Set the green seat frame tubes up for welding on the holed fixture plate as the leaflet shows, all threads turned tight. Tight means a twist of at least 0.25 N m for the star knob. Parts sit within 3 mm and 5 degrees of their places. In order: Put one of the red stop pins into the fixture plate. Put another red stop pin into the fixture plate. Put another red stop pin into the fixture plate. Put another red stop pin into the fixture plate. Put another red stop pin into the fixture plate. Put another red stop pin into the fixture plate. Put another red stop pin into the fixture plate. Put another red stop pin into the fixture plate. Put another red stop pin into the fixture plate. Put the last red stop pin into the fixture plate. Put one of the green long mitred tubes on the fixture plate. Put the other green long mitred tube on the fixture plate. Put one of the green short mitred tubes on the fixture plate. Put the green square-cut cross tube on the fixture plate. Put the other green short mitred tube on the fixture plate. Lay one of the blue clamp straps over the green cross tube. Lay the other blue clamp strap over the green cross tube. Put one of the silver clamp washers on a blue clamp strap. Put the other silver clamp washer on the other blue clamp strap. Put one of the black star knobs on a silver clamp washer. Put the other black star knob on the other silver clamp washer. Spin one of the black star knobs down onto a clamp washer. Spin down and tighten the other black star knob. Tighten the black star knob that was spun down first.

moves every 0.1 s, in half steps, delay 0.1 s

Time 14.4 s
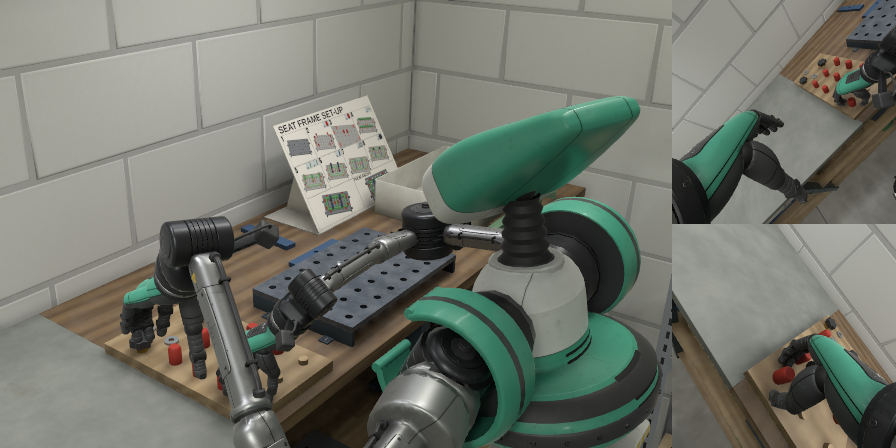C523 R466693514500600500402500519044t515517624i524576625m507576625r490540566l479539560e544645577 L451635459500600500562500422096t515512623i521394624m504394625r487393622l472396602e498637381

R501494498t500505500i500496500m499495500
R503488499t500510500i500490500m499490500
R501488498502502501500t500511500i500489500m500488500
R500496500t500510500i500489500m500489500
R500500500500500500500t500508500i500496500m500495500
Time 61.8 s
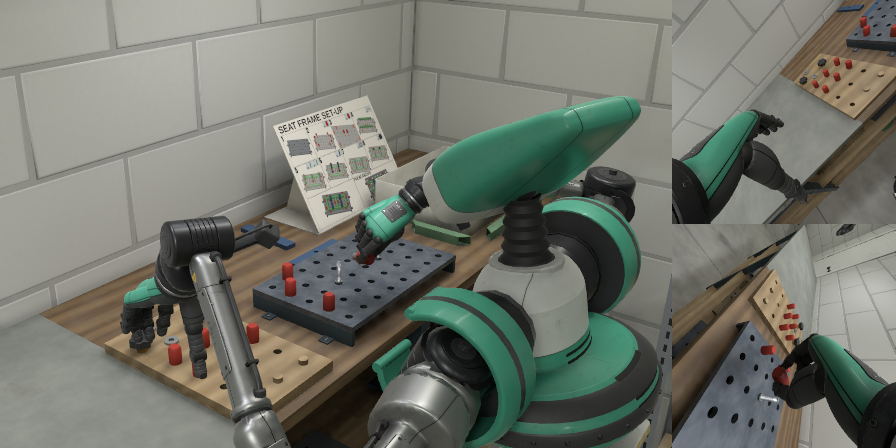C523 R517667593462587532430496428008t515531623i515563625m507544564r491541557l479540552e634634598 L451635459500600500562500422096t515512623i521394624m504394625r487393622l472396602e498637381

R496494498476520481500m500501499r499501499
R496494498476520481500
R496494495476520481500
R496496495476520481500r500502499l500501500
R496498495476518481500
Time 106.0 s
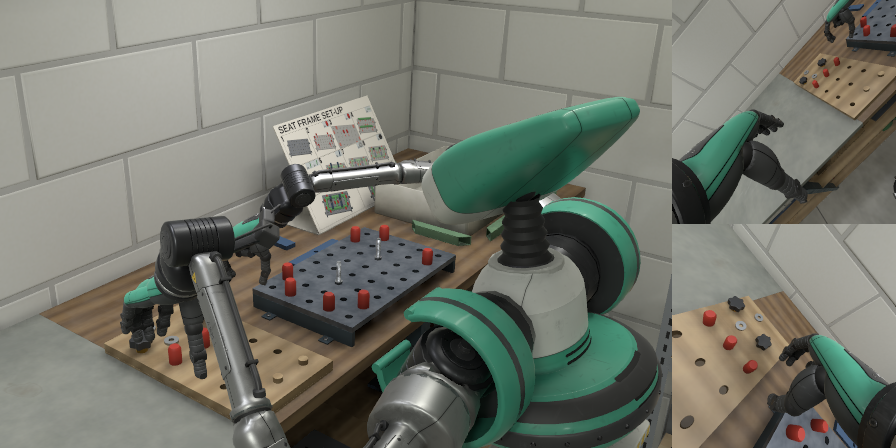C523 R456671575500600500405500531054t515512624i524581625m506581625r490540566l478539560e564622594 L451635459500600500562500422096t515512623i521394624m504394625r487393622l472396602e498637381

R432498413500490500500e429498437
R432498413501492503500
R432500413501492503500
R435514417500490500500
R441530427500490500500e447540423
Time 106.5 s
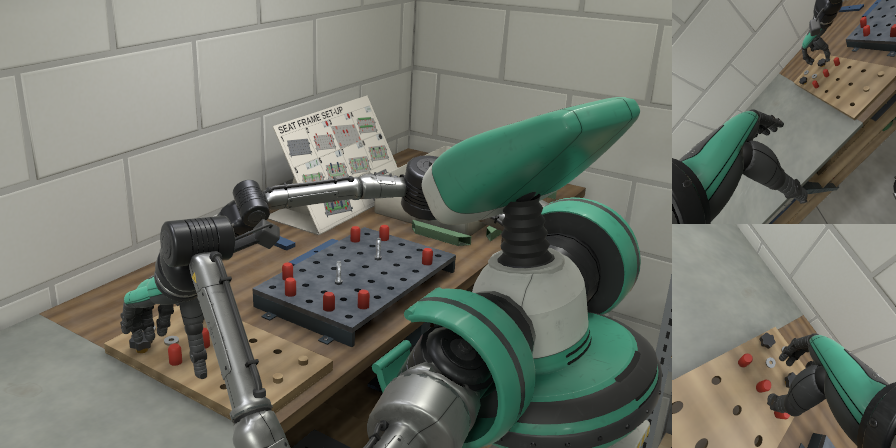C523 R437671551500600500403500522054t515512624i524581625m506581625r490540566l478539560e544622575 L451635459500600500562500422096t515512623i521394624m504394625r487393622l472396602e498637381

R460546450
R479554476
R490536493
R498518499
R502508501
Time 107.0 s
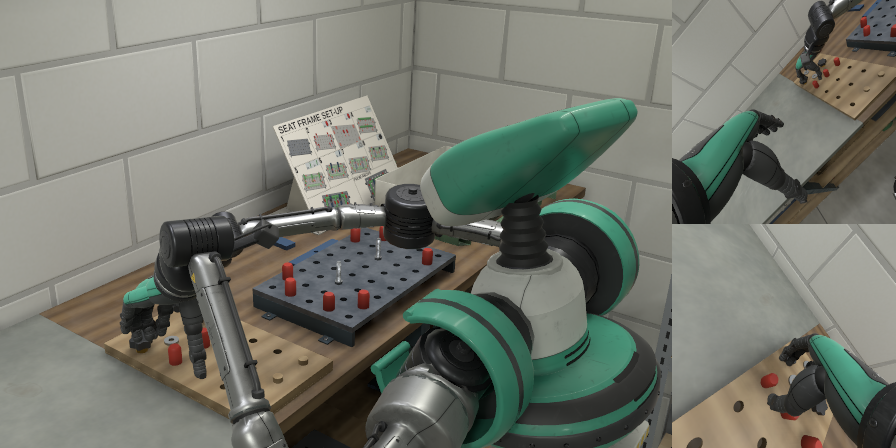C523 R429682542500600500402500519054t515512624i524581625m506581625r490540566l478539560e535631562 L451635459500600500562500422096t515512623i521394624m504394625r487393622l472396602e498638381

hold
R500502500
R500502500
R500502500
R500502500
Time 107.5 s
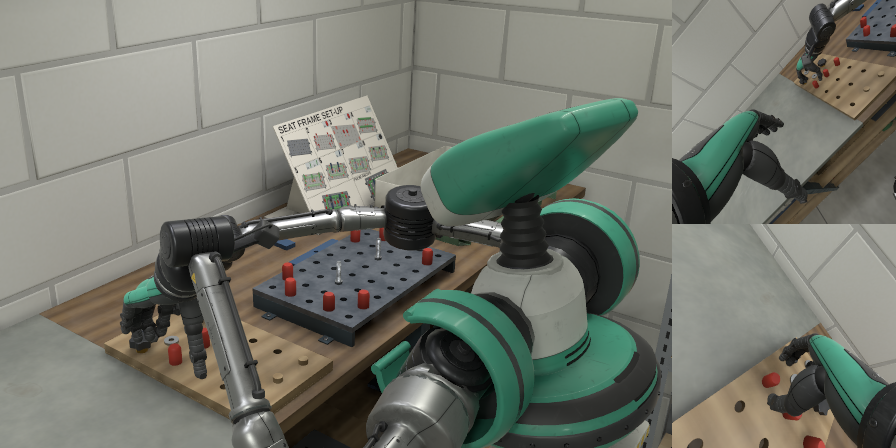C523 R429683542500600500402500519054t515512624i524581625m506581625r490540566l478539560e535632562 L451635459500600500562500422096t515512623i521394624m504394625r487393622l472396602e498638381

hold
hold
hold
R501510503t500506500i500494500m500494500
R501520503t500512500i500489500m500489500
R501530503t500512500i500488500m500488500
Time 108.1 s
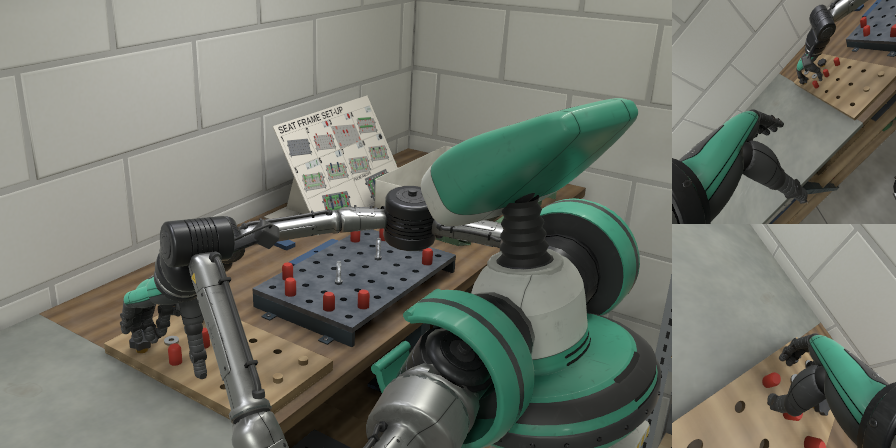C523 R429684542500600500402500519053t515513624i524580625m506580625r490540566l478539560e535632562 L451635459500600500562500422096t515512623i521394624m504394625r487393622l472396602e498638381

R500532500t500511500i500489500m500488500e500528500
R500528500t500510500i500489500m500489500
R500522500t500509500i500496500m500494500
R500512500t500503500i500496500m500498500
R503502499t500503499m500497499
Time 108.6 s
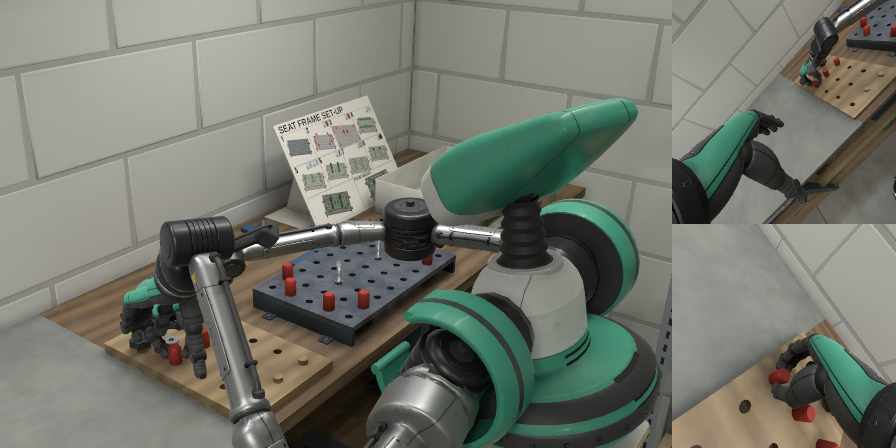C523 R429691542500600500402500519019t515529625i524563625m506563626r490540566l478539560e535638562 L451635459500600500562500422096t515512623i521394624m504394625r487393622l472396602e498638381

R501486498t501514495i499493498m500491496r500501498l501501498
R500470500t502524491i498488496m499486494r500500497
R500446500t503525490i498487495m499486493l501501497
R505426503i498487496m499486494r500500497
R515408510t502523491r500500497l501500498
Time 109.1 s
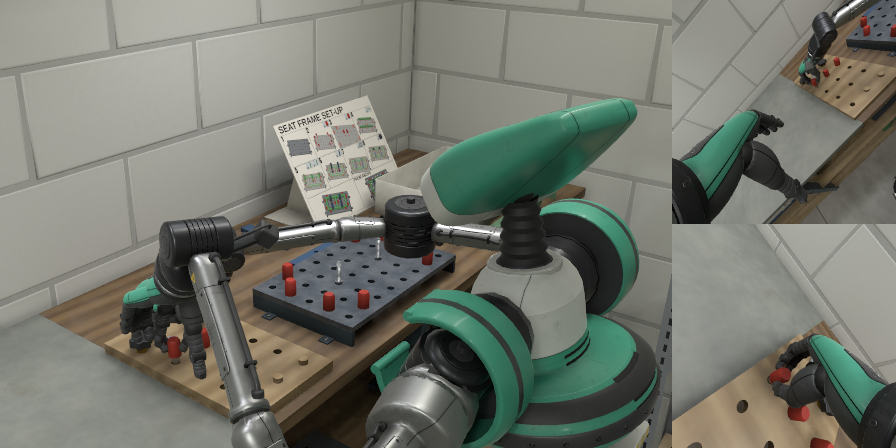C523 R429686542500600500402500519016t515531624i524562625m506562625r490540563l479540557e535635563 L451635459500600500562500422096t515512623i521394624m504394625r487393622l472396602e498638381

R530406524t502523492l500500498e522452536
R550424546500504500500t501522492r500500497l500500498e540458563
R569450563498506499500t501520493i498488496m500488495l500500498e556474583
R579478574498510499500t501518494i498489497m500489496r500501497l500501498e567490588
R581490578500512500500t501517495i498490497m500490496l500501498e574496583
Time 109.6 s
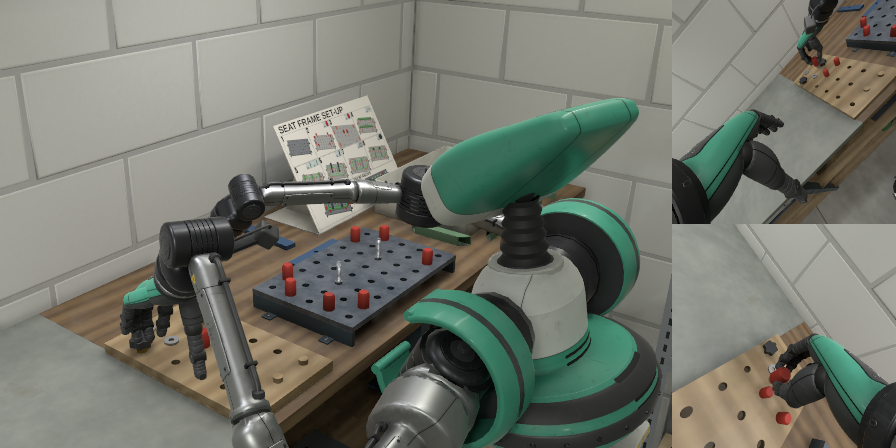C523 R439666551499600500402499521015t516531624i524562625m506561625r490540560l479540554e543625576 L451635459500600500562500422096t515512623i521394624m504394625r487393622l472396602e498638381

R584498577499510497500t501516495i498491497m500491496r500501498l500501498e579498574
R585500575499510497500t500515495i499492497m500492496r500501498l500501498e579502565
R585500575500510500500t500514496i499493498m500493497e584504559
R584502577500508500500t500513496r500501499e590506553
R583502579499508497500t501515496m500492497r500502499e590504544
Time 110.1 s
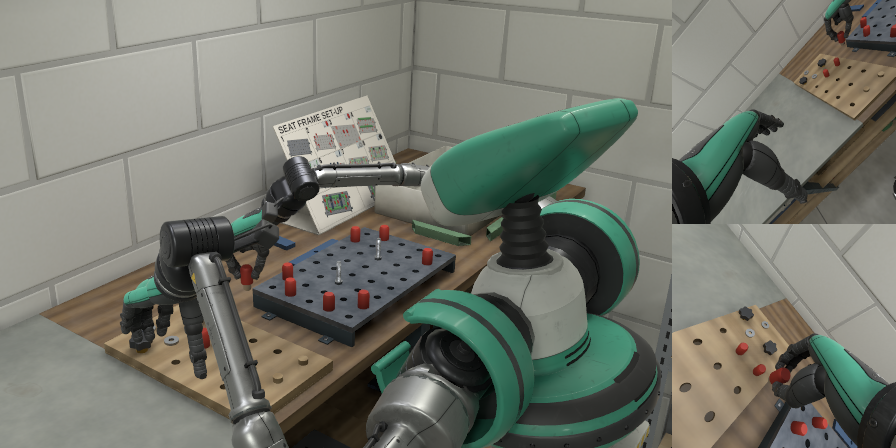C523 R461664572499600500405499531016t515530624i524562625m506561625r490541556l478542551e565625595 L451635459500600500562500422096t515512623i521394624m504394625r487393622l472396602e498638381

R584502577499508497500i499492497e587506536
R584502577499510497500e590510531
R582500576499510497500t501514495e589510523
R583500574499508497500t501514496i498493498e588508516
R583498574500508500500e589508510
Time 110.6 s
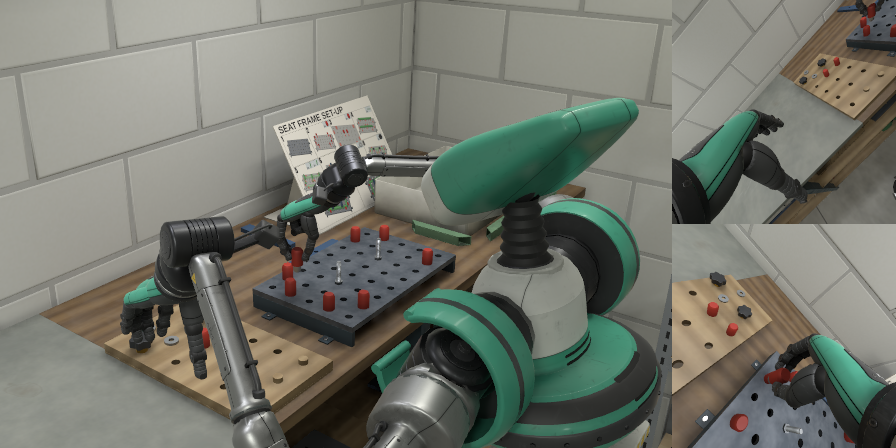C523 R484665592500600500408500539016t515530624i524561625m506561626r490543556l478542551e589627604 L451635459500600500562500422096t515512623i521394624m504394625r487393622l472396602e498638381

R582500576500508500500t501515495e588510505
R582500576500508500500e584510498
R581498573498508499500e582508493
R581498573499510497500
R581498573501510498500t501516495i499491497m499491496
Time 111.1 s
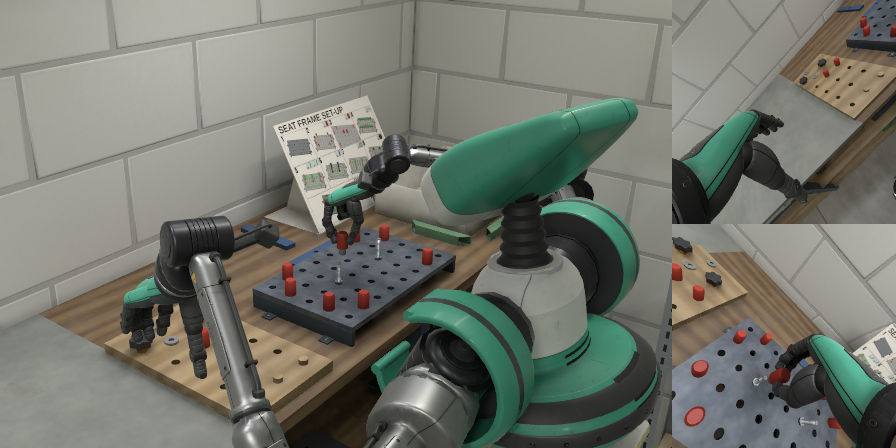C523 R507665613499600500411499546016t515530624i524562625m506561626r490543556l478542551e614630605 L451635459500600500562500422096t515512623i521394624m504394625r487393622l472396602e498638381

R582500576500508500500
R582498576500508500500
R582498576500510500500
R581498573500508500500t501517495
R580502572500508500500i498491497
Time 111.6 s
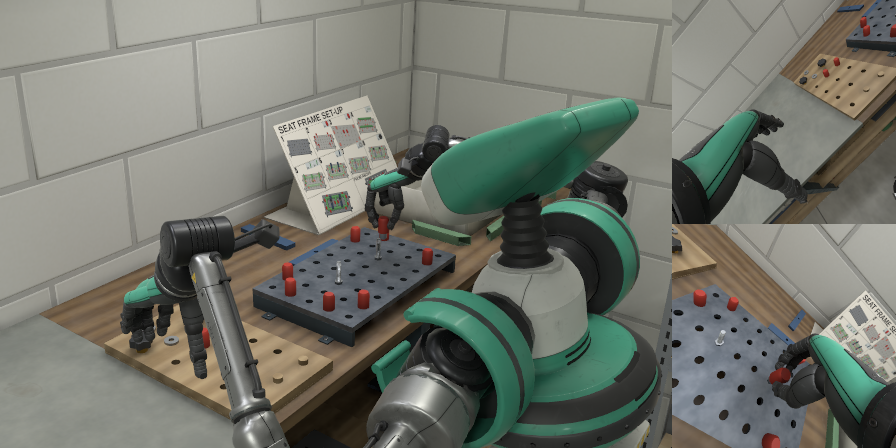C523 R529665633499600500416499554016t515530624i524561625m506561625r490543556l478542551e631633599 L451635459500600500562500422096t515512623i521394624m504394625r487393622l472396602e498638381

R578510572501510498500
R572526566501510498500
R551548549500506500500
R532562530
R513554514
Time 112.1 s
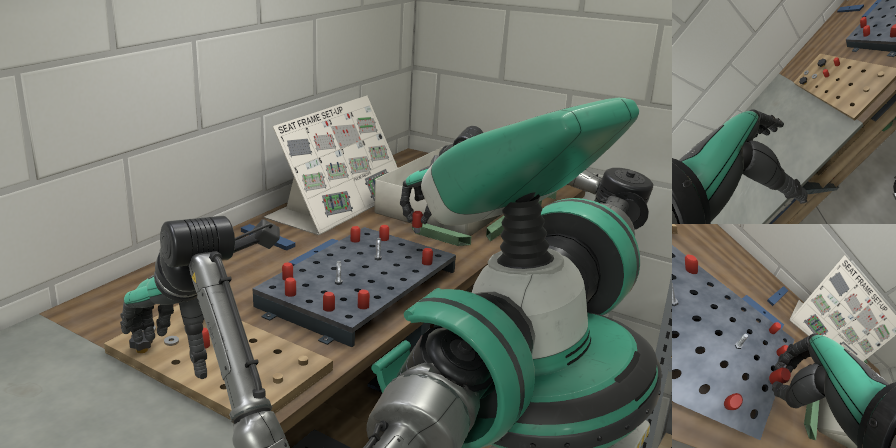C523 R549671651500600500420500560016t515530624i524562625m506561625r490543556l478542551e641634594 L451635459500600500562500422096t515512623i521394624m504394625r487393622l472396602e498638381

R504538505t501516495
R500518500
R499506497
R499502497
hold
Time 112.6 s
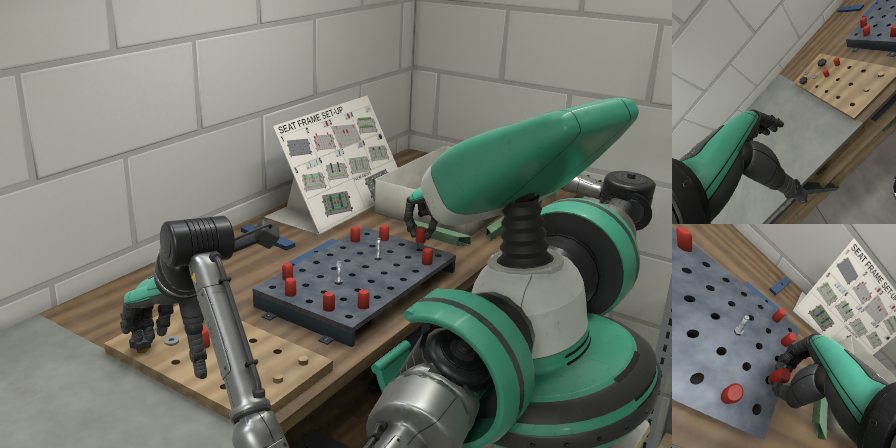C523 R551680653500600500420500560016t515530624i524562625m506561625r490543556l478542551e642635594 L451635459500600500562500422096t515512623i521394624m504394625r487393622l472396602e498638381

R500500500
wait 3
R500498500
R500498500502500501500
R499502502
R500506500
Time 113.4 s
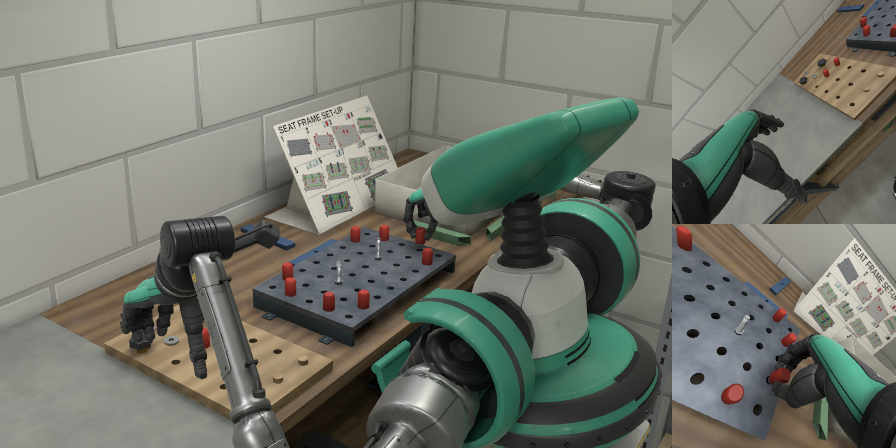C523 R551681653499600501420499560016t515530624i524562625m506561625r490543556l478542551e642635594 L451635459500600500562500422096t515512623i521394624m504394625r487393622l472396602e498638381

R500508500
R500510500
R500510500
R500510500
R500510500
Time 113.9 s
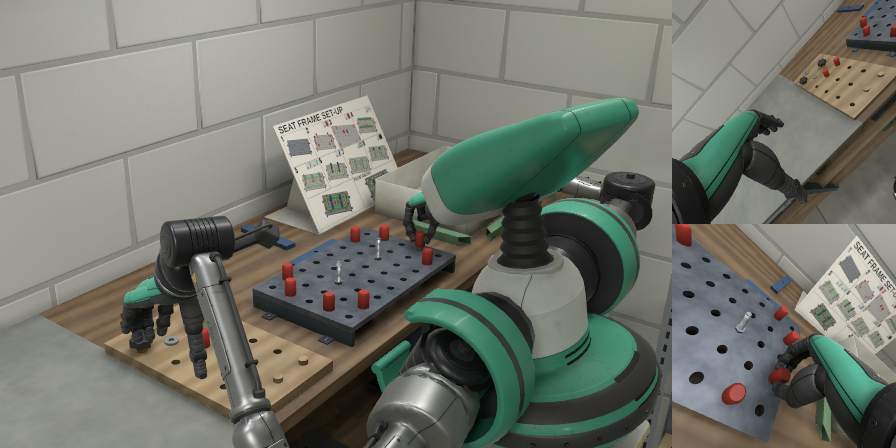C523 R550683653499600501420499560016t515530624i524562625m506561625r490543556l478542551e642635594 L451635459500600500562500422096t515512623i521394624m504394625r487393622l472396602e498638381

R500508500
R500506500
R500506500
R500506500
hold
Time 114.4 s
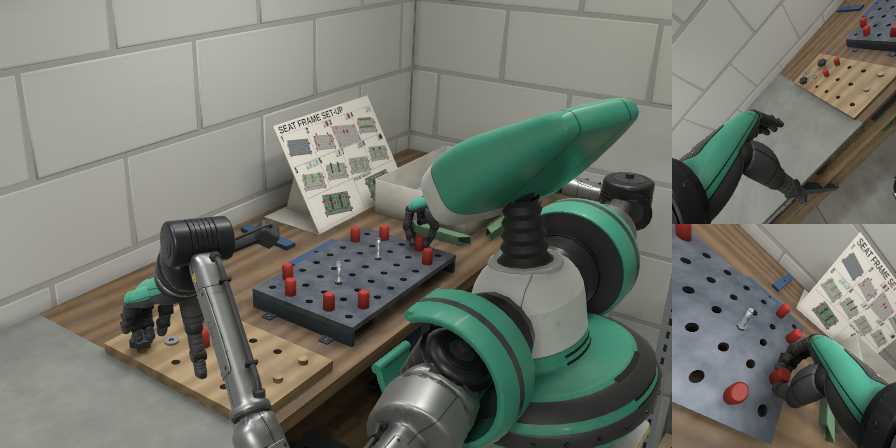C523 R550686653499600501420499560016t515530624i524562625m506561625r490543556l478542551e642635594 L451635459500600500562500422096t515512623i521394624m504394625r487393622l472396602e498638381

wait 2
Rt500508498i499495498m500496498
R500500500t500501500i500500501m500499500
Rt500499500i500501500m500501500
R500496500t500498500i500502500m500502500
R501480498t500498500i500502500m500502500
R499462497t500498500i500503500m500503500
R493438492t500492500i500509500m500510500r500498504l500499503
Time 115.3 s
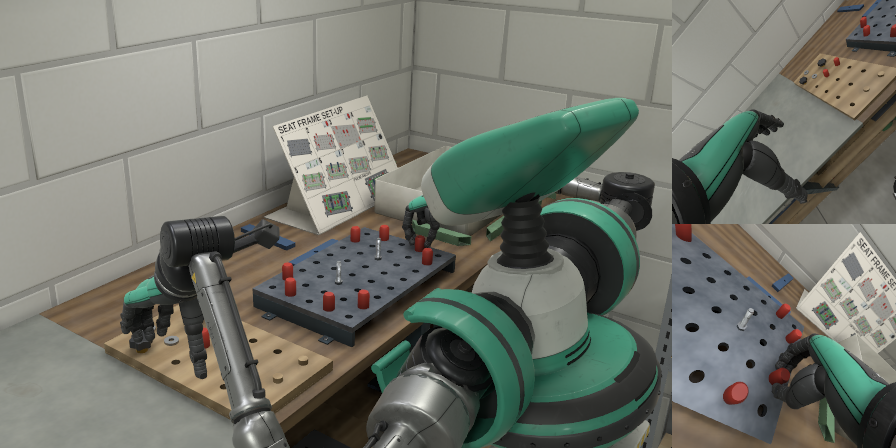C523 R550684653499600501420499560021t515528624i524564625m506563626r490543556l478542551e642635594 L451635459500600500562500422096t515512623i521394624m504394625r487393622l472396602e498638381

R481428484t500487500i500514500m500515500
R455446461500496500500t500486500i500515500m500515500r500498507l501498506
R431474437500492500500t500491500l500499503
R419490429500492500500m501504499r500500503l500500503
R418498428500492500500i499501500r500500502l500500502e459492524
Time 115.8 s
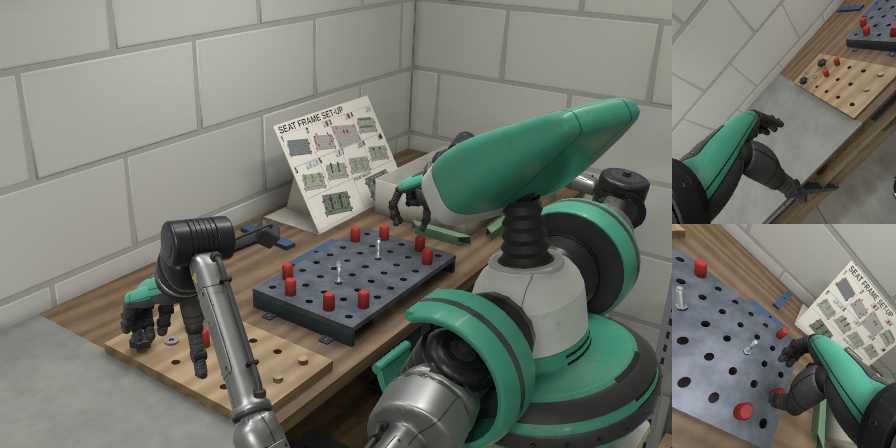C523 R541671645499600501418499557051t515514624i524580626m506580626r490541562l478540556e638634596 L451635459500600500562500422096t515512623i521394624m504394625r487393622l472396602e498638381

R419500427500492500500r500500502
R419498427500490500500
R419502427500490500500r500500502l501500501
R416500427500492500500e431490521
R416500427500492500500
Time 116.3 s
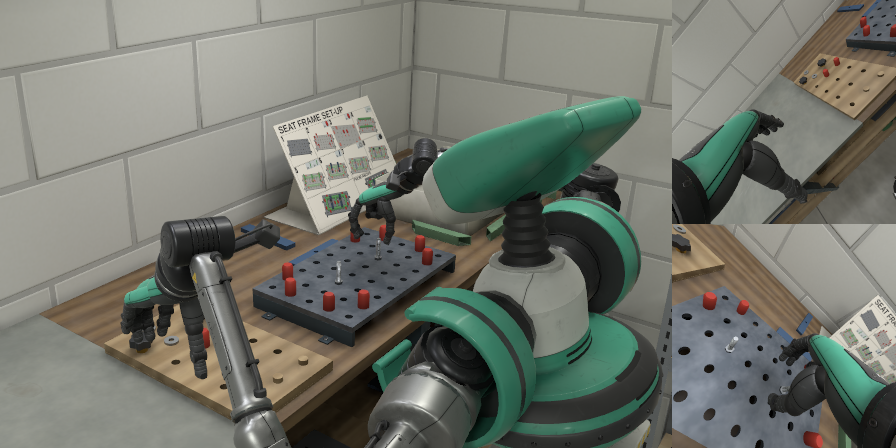C523 R519671625499600501414499550054t515512624i523581626m507581625r490541565l478540558e624633602 L451635459500600500562500422096t515512623i521394624m504394625r487393622l472396602e498637381

R418498428500492500500l500499501
R419498427499492502500
R419498427499492502500
R419498427500492500500e413486498
R419500427500492500500
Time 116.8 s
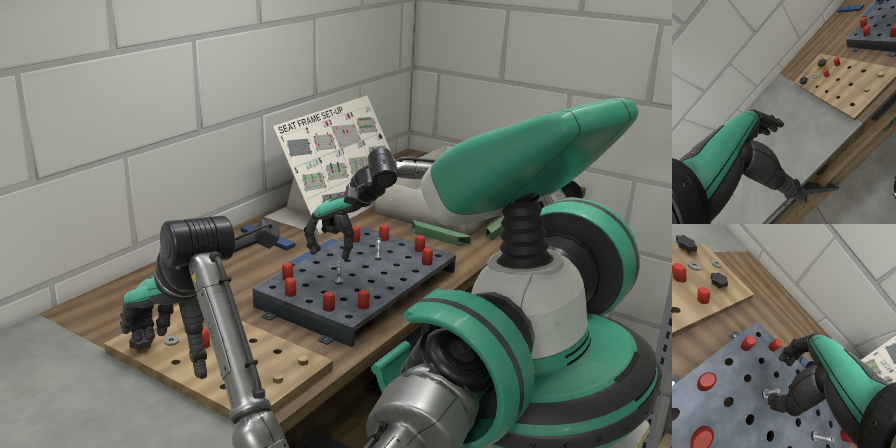C523 R496671605499600500410499544054t515512624i523581626m507581625r490541566l479539559e603631606 L451635459500600500562500422096t515512623i521394624m504394625r487393622l472396602e498638381

R419498427500492500500
R419500427500492500500
R418498428499492502500
R418500428501490503500e415490468
R419498427502490501500
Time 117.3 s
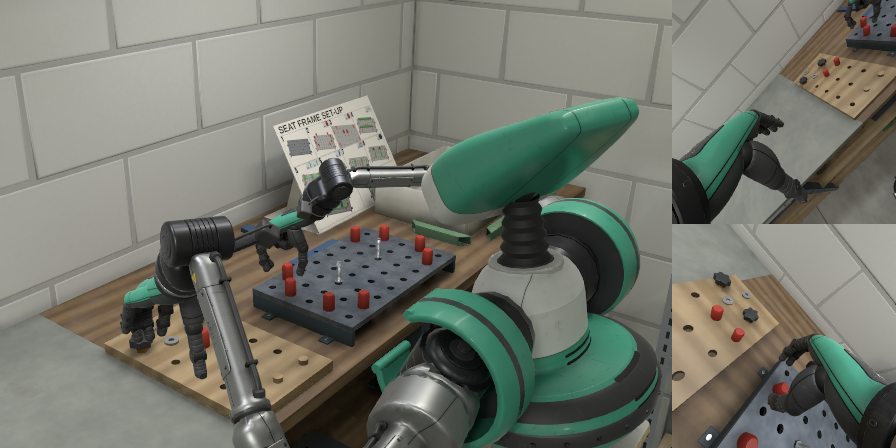C523 R473671585500600500407500537054t515512624i523581626m507581625r490541566l478539560e578629602 L451635459500600500562500422096t515512623i521394624m504394625r487393622l472396602e498637381

R419496427500492500500
R419500427499492502500
R418504428499492502500
R423516431502492501500e427502436
R433532438502492501500
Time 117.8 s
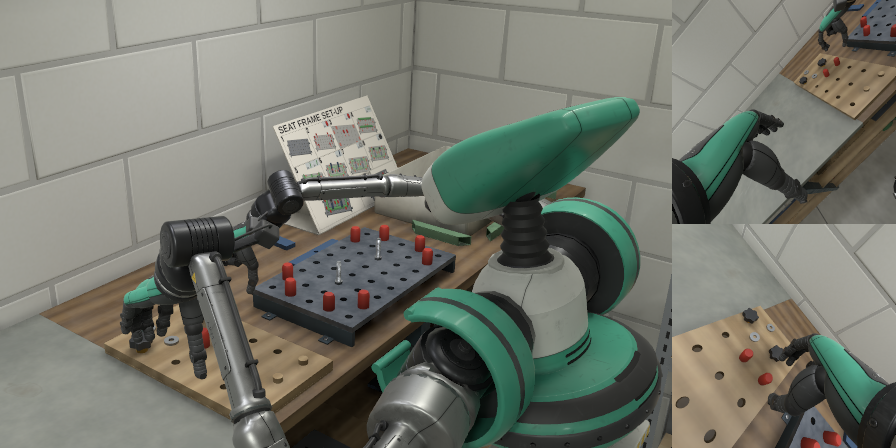C523 R450671566500600500404500529054t515512624i523581626m507581625r490541566l478539560e554629588 L451635459500600500562500422096t515512623i521394624m504394625r487393622l472396602e498637381

R453544460
R475552483
R493538496499500502500
R500520500
R501508503
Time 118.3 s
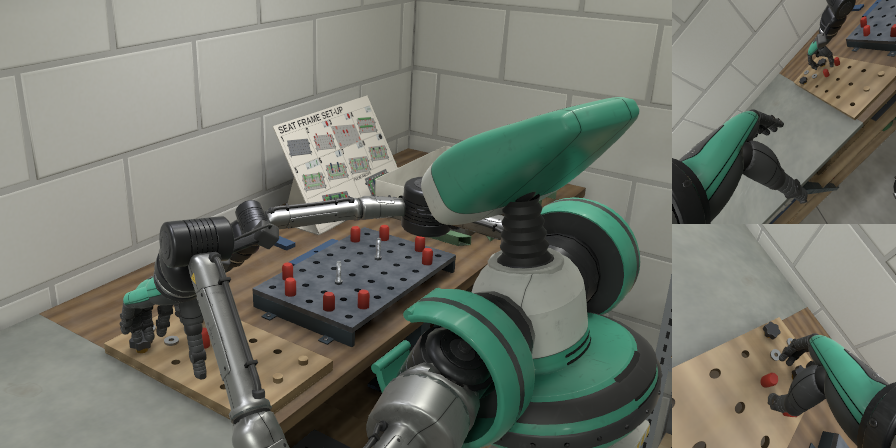C523 R439682556500600500403500525054t515512624i523581626m507581625r490541566l478539560e544633578 L451635459500600500562500422096t515512623i521394624m504394625r487393622l472396602e498637381

R500506500
R500504500
hold
hold
hold
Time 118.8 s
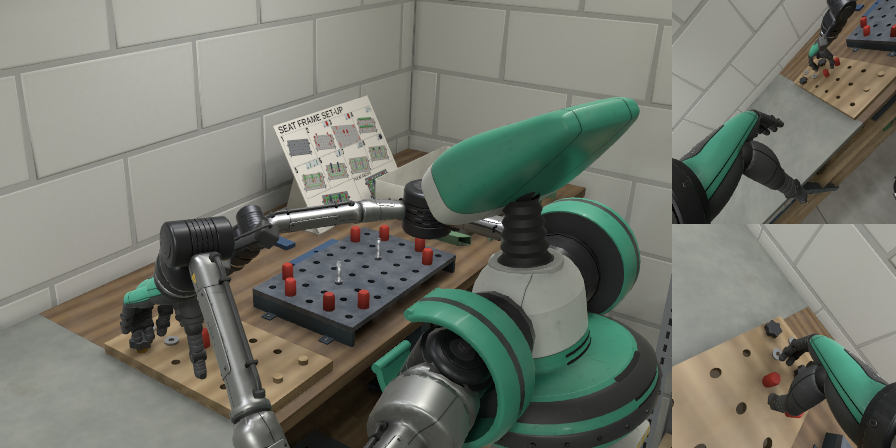C523 R439683556500600500403500525054t515512624i523581626m507581625r490541566l478539560e544634578 L451635459500600500562500422096t515512623i521394624m504394625r487393622l472396602e498637381

R500510500t500506500i500495500m500495500
R500520500t500511500i500489500m500489500
R500530500t500512500i500488500m500488500
R499532502t500511500i500487500m500489500
R499530502t500510500i500488500m500489500
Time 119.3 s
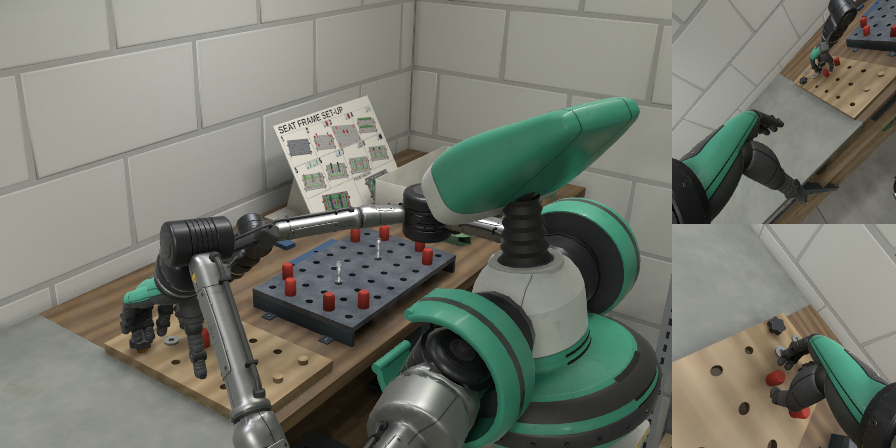C523 R439688556500600500403500525033t515523624i523570626m507570625r490541566l478539560e544636578 L451635459500600500562500422096t515512623i521394624m504394625r487393622l472396602e498637381

R500522500t500509500i500494500m500496500
R500510500t500503500i500496499m500495500e502498501
R500500500t500503499i500496499m500498499
R500486500t501514495i499491497m499492497r500500498l500501498
R500472500t503524491i498487496m499488495r500500497l501500497
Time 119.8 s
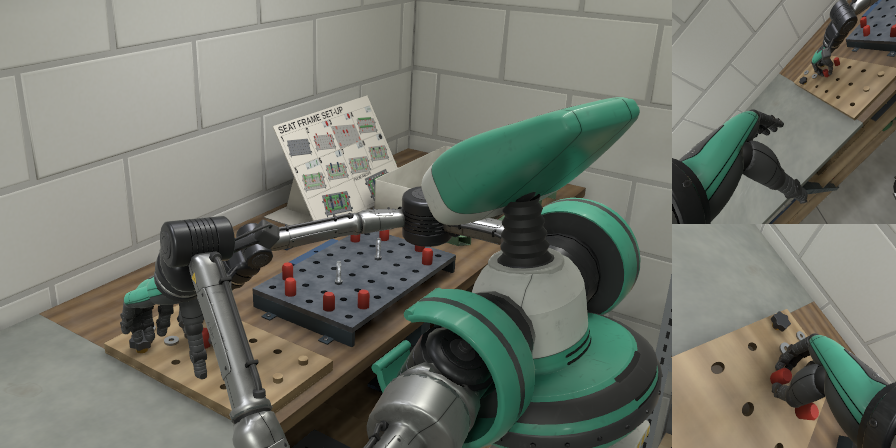C523 R439692556500600500403500525019t515529625i524561625m507564625r490541566l478539559e544637578 L451635459500600500562500422096t515512623i521394624m504394625r487393622l472396602e498637381

R502450501t503524491l501501497
R504430500i498487496m500488495r500500497l501501497
R512412508t502522492r500500497
R524408519t502521493i498488496l500500498e520458522
R543422538500502500500t502519493i498489496m499489495r500500497l500500498e536462539
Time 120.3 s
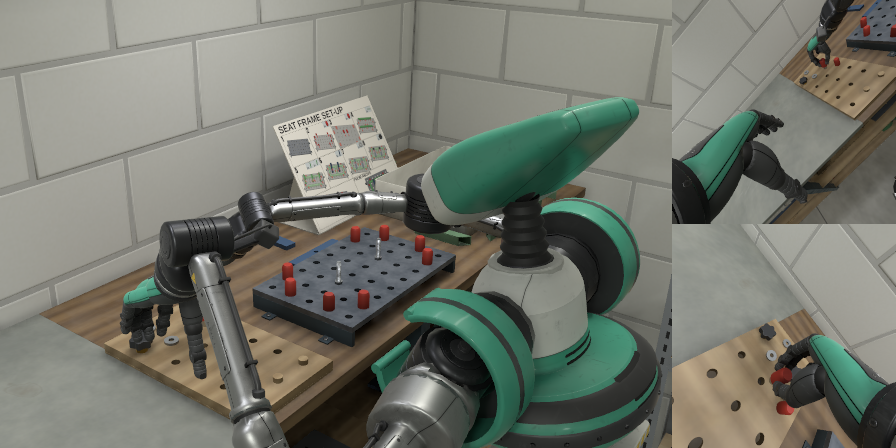C523 R441675558500600500403500525015t515531624i524560626m507563625r490541561l479540555e545632579 L451635459500600500562500422096t515512623i521394624m504394625r487393622l472396602e498637381

R562444554500506500500t502517494i498490496m499490496l500500498e556472553
R573468567500512500500t502516495i498491497m499491497r499500497l500501498e566486559
R580486572500516500500t502515496i498492498m500492497l500501498e574496558
R581498573498516499500i498493498r500501498e578500554
R582500572498514499500t502514496e584498547
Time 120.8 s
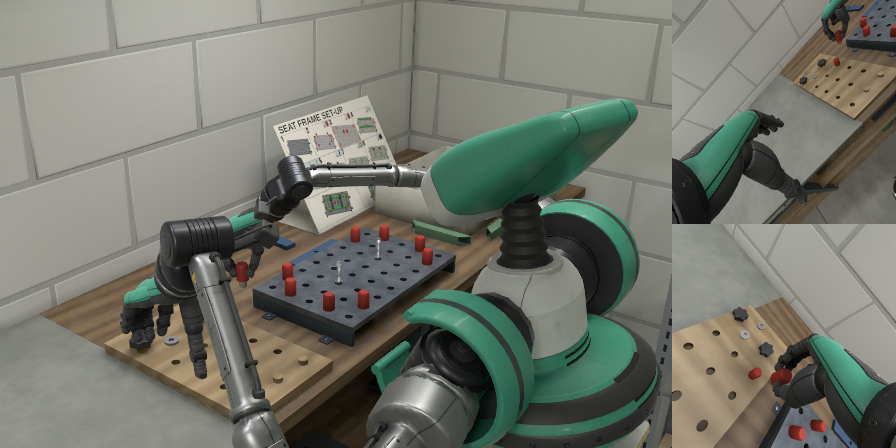C523 R458664574499600500406499534016t515530624i524560626m506562625r490541558l478541552e560625592 L451635459500600500562500422096t515512623i521394624m504394625r487393622l472396602e498638381

R582502572501512498500m499493497l500501499
R580500572501512498500t502512496i499494497m499494497r499501499
R580502572499512497500t502512497i499494498
R580500572498512499500r499501499
R580500572500512500500t502516495i498492497m500492497r500501499e587502518
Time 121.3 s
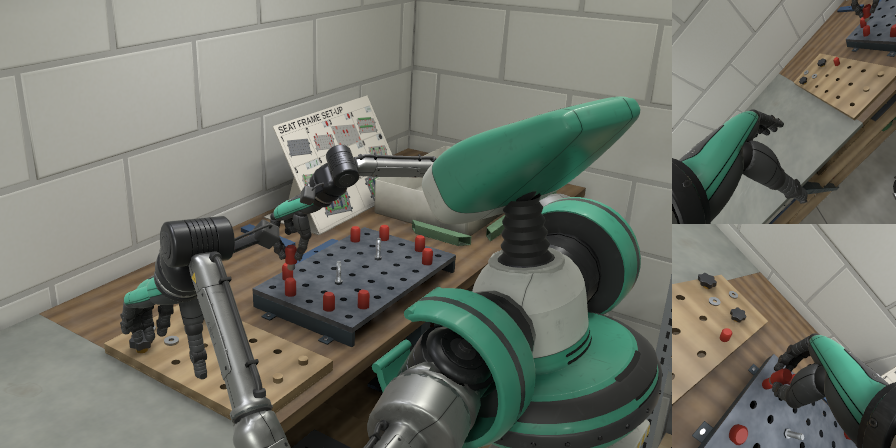C523 R480665593499600500411499545016t515530624i524560625m506562625r490542556l478542551e583627603 L451635459500600500562500422096t515512623i521394624m504394625r487393622l472396602e498637381

R580498572500512500500t502517495i498491497
R581498571499514497500t502518495m500491497
R577502569499516497500
R573520564501512498500
R565538558500508500500t501516495
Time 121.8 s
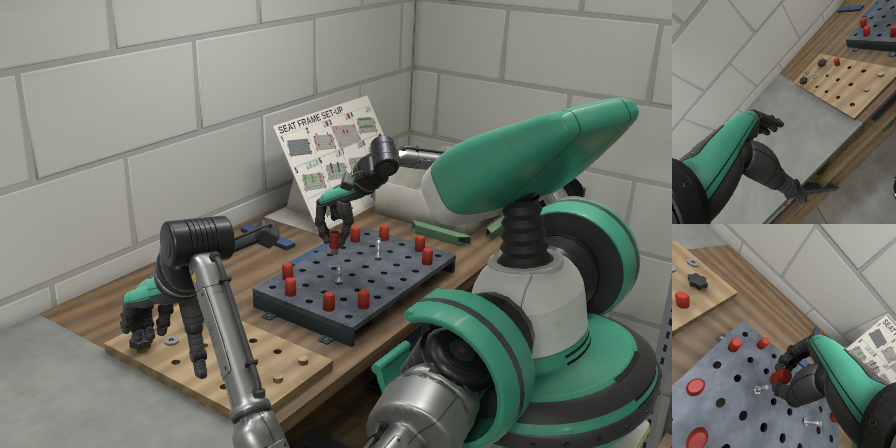C523 R502666612499600500417500556016t515530624i524560625m506562625r490543556l478542551e605629605 L451635459500600500562500422096t515512623i521394624m504394625r487393622l472396602e498638381

R544554541t501514496i499492498m500492497
R523560521t501513496m500493497
R507548508t501512496i499493498
R501530503t501511497m500494497
R500514500t501510497i498494498m500494498
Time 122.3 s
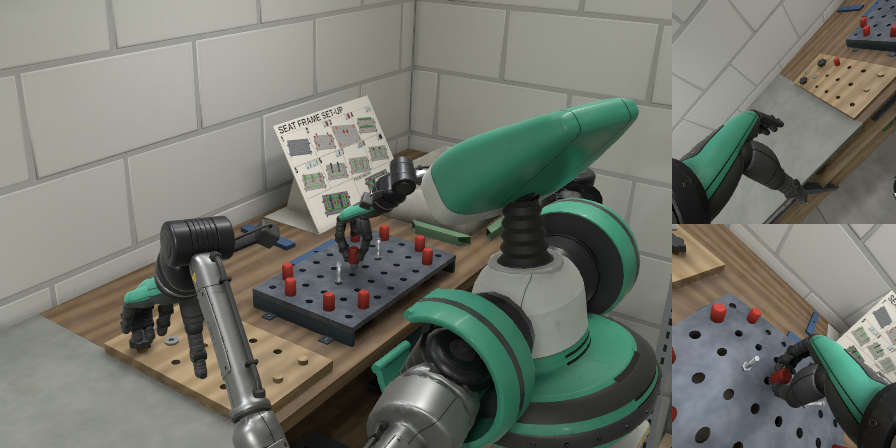C523 R510679620500600500419500558016t515530624i524560626m506562625r490543556l478542551e617634604 L451635459500600500562500422096t515512623i521394624m504394625r487393622l472396602e498638381

R501504498t501511497
R501500498t501512497
R500500500
R498500499
hold
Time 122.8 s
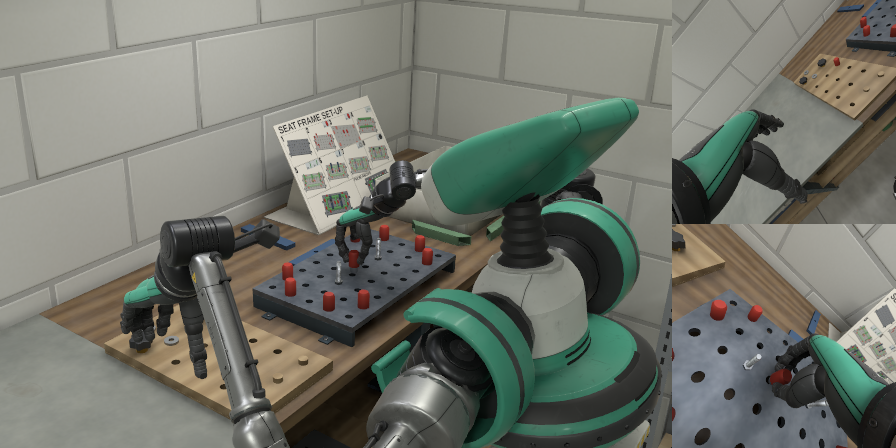C523 R510680620500600500419500558016t515529624i524560626m506562625r490543556l478542551e617635604 L451635459500600500562500422096t515512623i521394624m504394625r487393622l472396602e498638381

hold
hold
R500500500502502501500
R498502499504502502500
R497504501504500502500
R497506501t501511497i499495498
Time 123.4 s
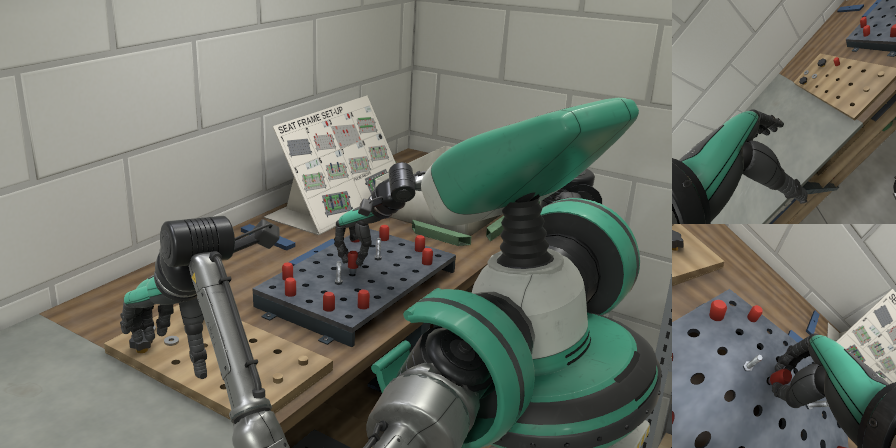C523 R510681620499600501419498559016t515529624i524560626m506562625r490543556l478542551e616635604 L451635459500600500562500422096t515512623i521394624m504394625r487393622l472396602e498638381

R500510500e500494500
R500510500
R500508500t501512497i499494498m500494497
R500510500t501513496
R500510500m500493497
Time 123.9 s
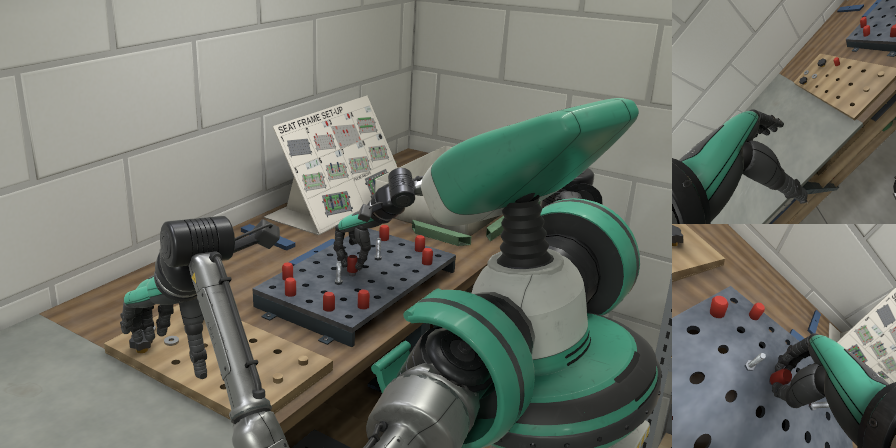C523 R510684620499600502419498559016t515529624i524560625m507562625r490543556l478542551e616634604 L451635459500600500562500422096t515512623i521394624m504394625r487393622l472396602e498638381

R500508500t501514496
R500508500t502515496i499493498
R500508500t502516496m499492497
R500506500
Rt502515496i498493498
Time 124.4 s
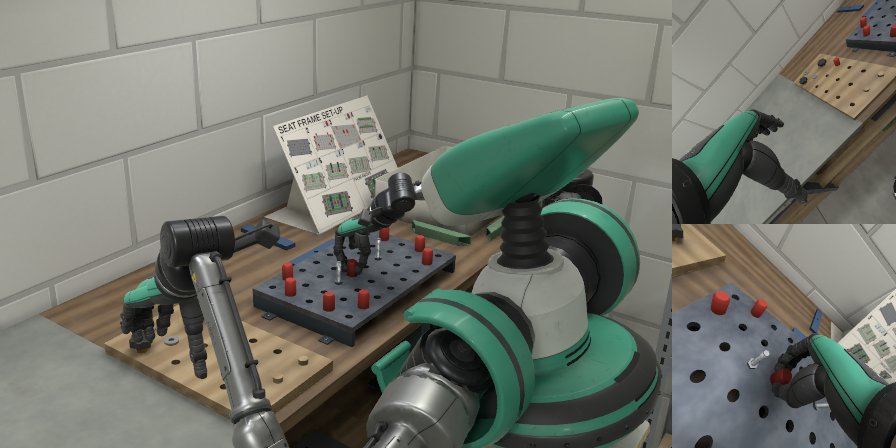C523 R510686620498600502419498558016t515530624i524559625m506562625r490543556l478542551e616635604 L451635459500600500562500422096t515512623i521394624m504394625r487393622l472396602e498638381

hold
Rt502513496i498494498m500493497
Ri499494498
Rt501506499i500497499m500497499
Rt500501500i501500500m499500500
R502500501t500499500i500501500m500501500
Rt500499500i499502500m500502500
R500490500t500498500i499503500m500502500
R500474500t500498500i500503500m500503500
R497450496t500492500i500511500m500508500r500500503l501498502
R489428490t500488500i500515500m500513500r500499504l500499503
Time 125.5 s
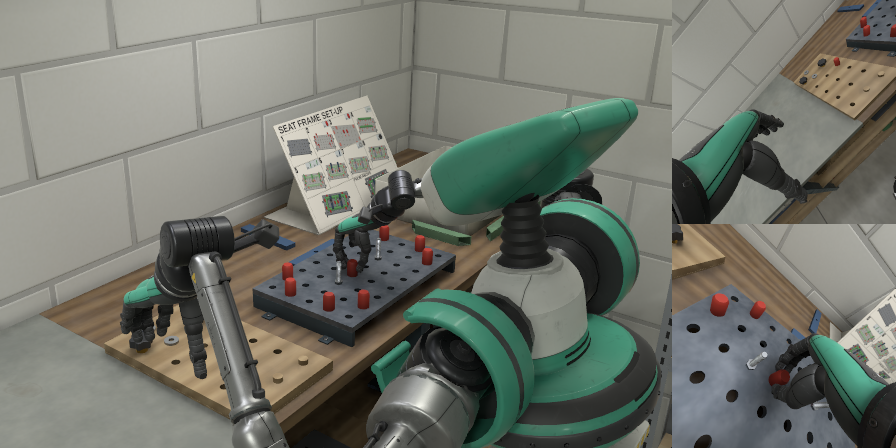C523 R510684620499600502419498559022t515527625i524563626m506565625r490543556l478542551e616635604 L451635459500600500562500422096t515512623i521394624m504394625r487393622l472396602e498638381

R469432473500502500500t500486500i500517500m500515500r500498507l501498506
R440458451501508498500t500491500l500499504
R421484435501514498500i500505500r500500504e410484505
R415494429500514500500r500500502l500500502e400482498
R415498429500512500500r500500502e397486490
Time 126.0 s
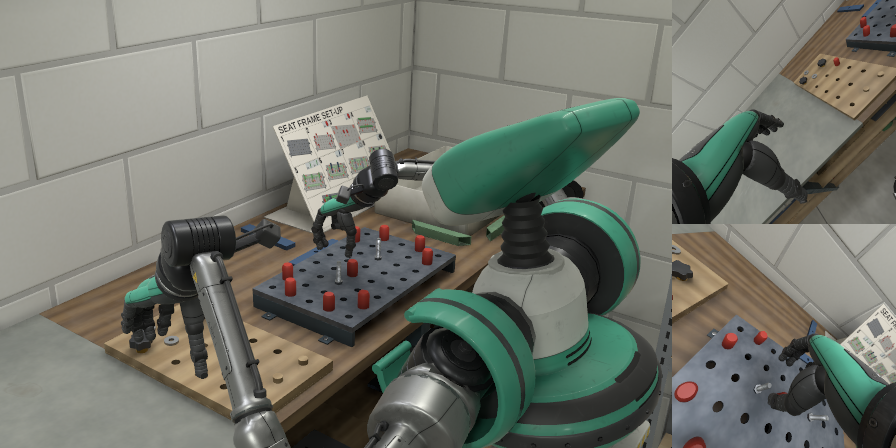C523 R498671611499600502422498563054t515512625i524581626m506581625r490541563l478540556e603631606 L451635459500600500562500422096t515512623i521394624m504394625r487393622l472396602e498638381

R417500430500512500500e395490482
R416498427500512500500r500500502l500500501e395490473
R416500427500512500500e395492464
R415498429500512500500r500499501l501500501e399492455
R417498430500512500500e404492446
